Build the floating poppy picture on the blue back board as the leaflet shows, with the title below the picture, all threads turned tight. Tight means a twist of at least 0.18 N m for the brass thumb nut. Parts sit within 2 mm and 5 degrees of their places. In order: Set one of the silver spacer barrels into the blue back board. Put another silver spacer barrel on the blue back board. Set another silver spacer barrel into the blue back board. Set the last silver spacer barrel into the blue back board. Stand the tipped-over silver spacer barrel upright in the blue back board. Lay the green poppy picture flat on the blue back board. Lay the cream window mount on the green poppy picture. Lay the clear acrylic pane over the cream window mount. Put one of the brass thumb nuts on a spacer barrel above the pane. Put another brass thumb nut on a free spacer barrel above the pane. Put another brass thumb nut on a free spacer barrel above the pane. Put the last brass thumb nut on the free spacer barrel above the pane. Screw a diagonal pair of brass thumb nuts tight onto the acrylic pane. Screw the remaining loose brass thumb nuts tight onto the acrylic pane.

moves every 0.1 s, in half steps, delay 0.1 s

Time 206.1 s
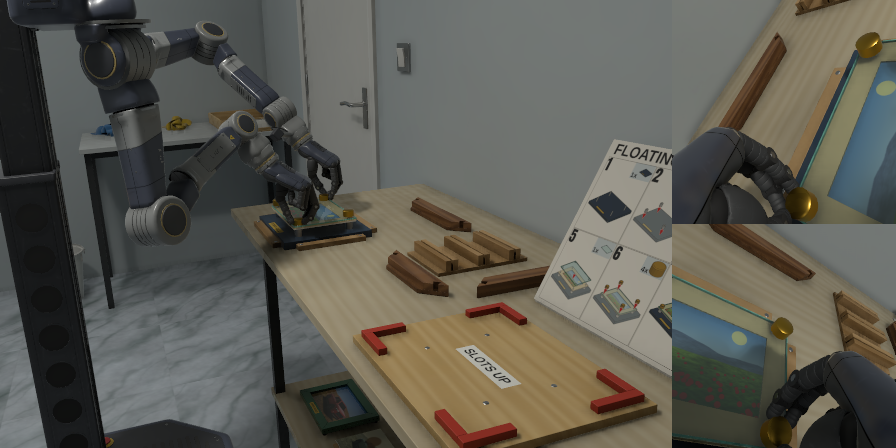C517 R479603603500600500600500501014t505534622i525562625m507563624r490541557l478542551e419583537 L493603658501600501404501528001t508458620i523436626m507447622r490458556l478459551e416506704

L491496478497470503500t506512504i501500499m500488503r500502506l501501504
L492496479496444501500t506515504i501497499m500486503r500502508l501502507
Ri497482493m499491496r500501499 L495496481496426500500t508516504i501496499m500488503r500501507e512562487
L500496489499418498500t510510502i500497499m500494501e528554472
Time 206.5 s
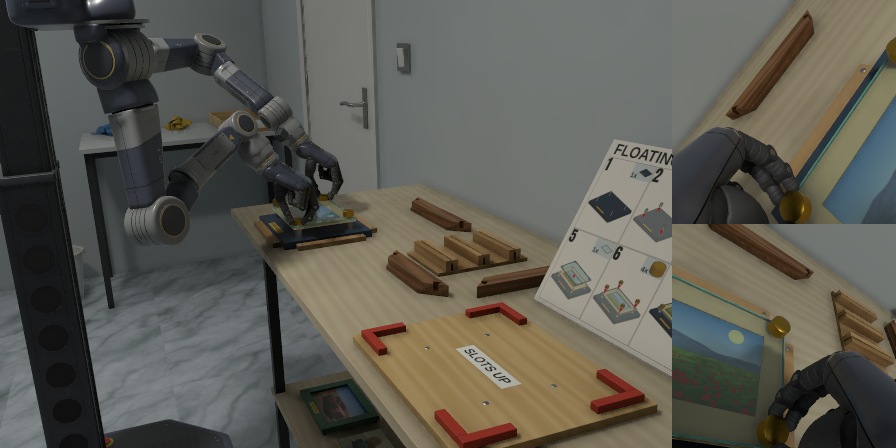C517 R479603602500600500600500501013t509534623i523564626m506560623r490542556l478542551e419583537 L492602656500600500400500499021t510471624i524434626m506435625r490460563l479461556e415513705

Rt520527488i497480492 L502498495500416500500t504504501i500499500m500498500r500500502l500500502e541542461
L502500499500414500500t501500500
L500500500502432499500t499497499
Ri496479491m500495497 L497500499502466499500m500501499
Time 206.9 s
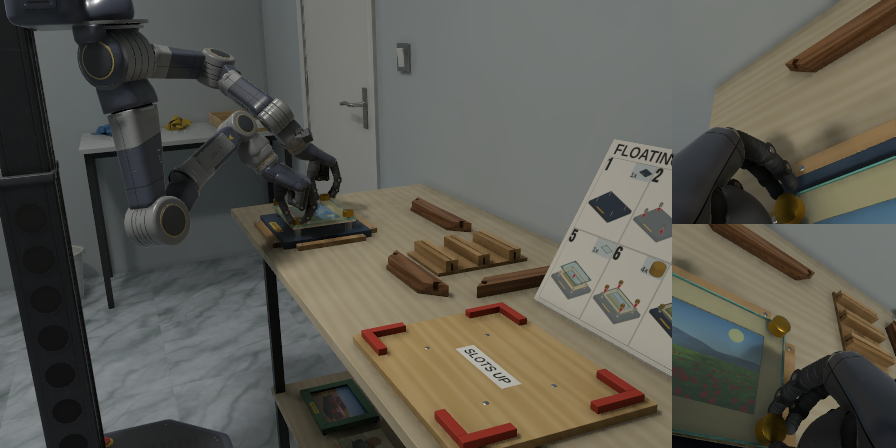C517 R479603602500600500600500501012t511534623i524564626m505558623r490543556l478542551e419583537 L493602655500600500419500442029t516476625i524432625m506431626r490460566l479461559e422523698

Lm500502500
hold
Lm500503500
hold
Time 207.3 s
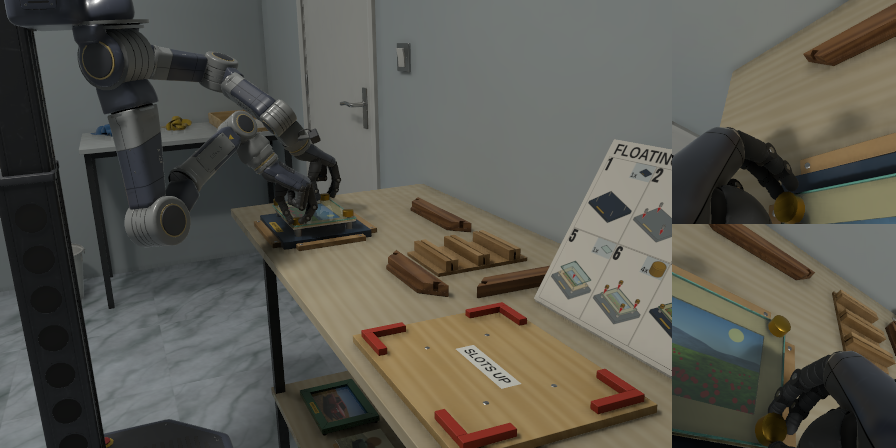C517 R479603602500600500600500501013t511534623i524564625m505558622r490543556l478542551e420583537 L493602655500600500424500435027t516474624i524432625m506431626r490460566l479461559e424525695

Lm500503499
L496498501
hold
Lm500503499
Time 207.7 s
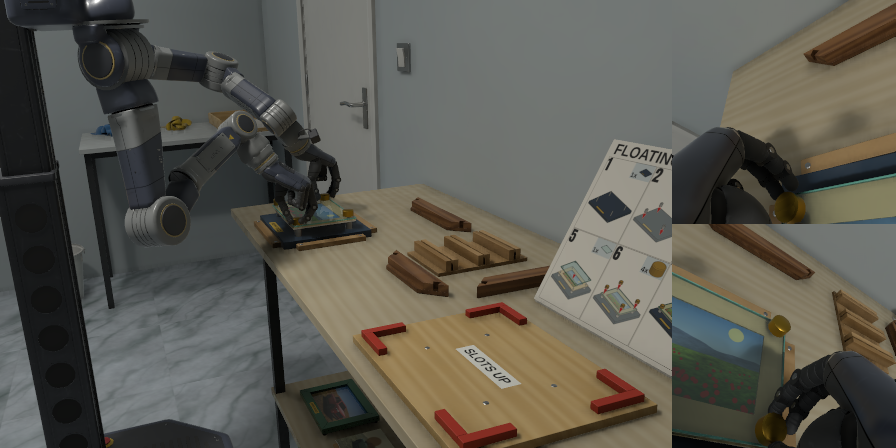C517 R479603602500600500600500501013t511533623i524564625m505558622r490543556l478542551e420583537 L492602655500600500424500435027t516474624i524432625m506432626r490460566l479461559e424525695

Ri496478491m500496498
hold
Lt499498500i500504500m500502499
L496500501t499490500i500511500m500501499
L496502501t500495499i499503499m500504498
L497502499500504500500t501486496i498506497m500509497r500500497l500499498
L496502500500512500500t503478491i497511495m499514495l501500497
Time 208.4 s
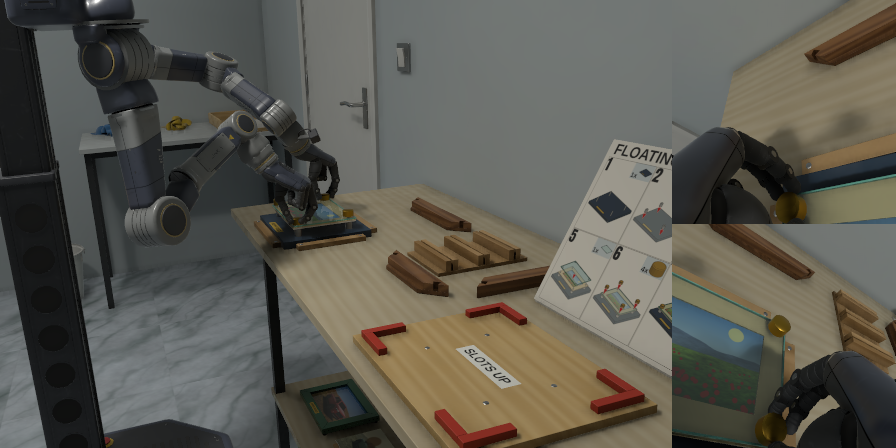C517 R479603602500600500600500501013t511533623i524564625m505558622r490543556l478542551e420583537 L492602655500600500424500435020t515469624i525436626m506432625r490460566l479461559e424525695

Rm500497499 L496500500500528500500t503475490i498513495m499514495e486484518
L496500500498546501500t503475490i498515495m499516494r500500497l501499498
L496500500498558501500t501479492i499513496m500514495l500500498e468476534
L497498499500564500500t499484494i499511497m501511496r500500497l500500498
